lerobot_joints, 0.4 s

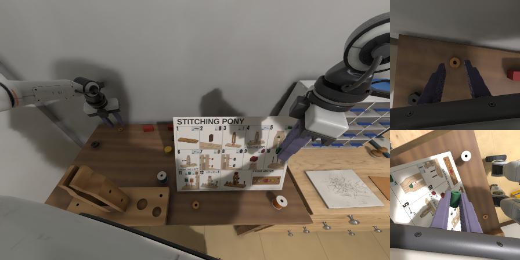R joints 117 41 -105 111 -70 86 -9, 409 -162 251, 1 0 -100, -97 24 -1, 18. L joints 97 64 -123 68 -86 55 -142, 533 562 57, 21 13 -97, 54 -84 0, 40. Torso joints 391. Base. Head 15 47. Camera 147 21 560, 66 18 -73, 26 -97 0
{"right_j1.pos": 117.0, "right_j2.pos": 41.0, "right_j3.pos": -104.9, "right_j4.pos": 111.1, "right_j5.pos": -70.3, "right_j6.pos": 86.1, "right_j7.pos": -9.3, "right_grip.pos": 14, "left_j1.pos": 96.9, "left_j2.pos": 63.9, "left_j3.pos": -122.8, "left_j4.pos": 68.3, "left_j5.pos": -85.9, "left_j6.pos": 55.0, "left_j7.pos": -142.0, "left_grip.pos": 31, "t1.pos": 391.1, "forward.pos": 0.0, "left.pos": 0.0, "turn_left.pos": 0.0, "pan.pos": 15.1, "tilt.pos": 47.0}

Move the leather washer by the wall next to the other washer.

{"right_j1.pos": 117.0, "right_j2.pos": 40.9, "right_j3.pos": -104.9, "right_j4.pos": 111.0, "right_j5.pos": -70.3, "right_j6.pos": 86.1, "right_j7.pos": -9.3, "right_grip.pos": 0, "left_j1.pos": 93.7, "left_j2.pos": 62.5, "left_j3.pos": -122.8, "left_j4.pos": 66.1, "left_j5.pos": -85.7, "left_j6.pos": 51.6, "left_j7.pos": -141.5, "left_grip.pos": 31, "t1.pos": 391.1, "forward.pos": -0.1, "left.pos": 0.0, "turn_left.pos": 0.0, "pan.pos": 15.0, "tilt.pos": 47.0}
